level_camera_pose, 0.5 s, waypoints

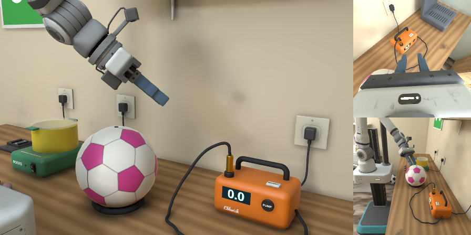R -32 107 655, 75 65 9, 20 -10 -98, 30. Camera 399, 0 22 98, 100 -1 0
R492527414575565509520490402030

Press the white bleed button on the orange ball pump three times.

R519539413561575528549493413000
